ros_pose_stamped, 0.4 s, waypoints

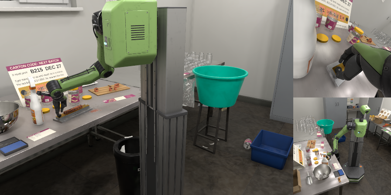R 280 -504 59, 5 -12 -99, -44 -90 9, 31, tips 15 25 125, 24 69 125, 7 73 126, -10 40 66. Base. Camera 450 919 614, -44 -83 -33, -88 47 -1
pose: {position: {x: 0.2795, y: -0.5036, z: 0.0587}, orientation: {x: 0.973, y: -0.222, z: 0.040, w: 0.054}}
gripper: {position: 0.0311}
thumb: {thumb_x: 0.0149, thumb_y: 0.0247, thumb_z: 0.1247}
index: {index_x: 0.0240, index_y: 0.0690, index_z: 0.1253}
middle: {middle_x: 0.0066, middle_y: 0.0726, middle_z: 0.1259}
ring: {ring_x: -0.0098, ring_y: 0.0401, ring_z: 0.0657}
base: {forward: 0.0000, left: 0.0000, turn_left: 0.000}

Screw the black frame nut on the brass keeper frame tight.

pose: {position: {x: 0.2792, y: -0.5039, z: 0.0576}, orientation: {x: 0.973, y: 0.230, z: 0.011, w: 0.029}}
gripper: {position: 0.0295}
thumb: {thumb_x: 0.0150, thumb_y: 0.0248, thumb_z: 0.1247}
middle: {middle_x: 0.0066, middle_y: 0.0698, middle_z: 0.1253}
ring: {ring_x: -0.0098, ring_y: 0.0401, ring_z: 0.0658}
base: {forward: 0.0001, left: 0.0000, turn_left: 0.000}
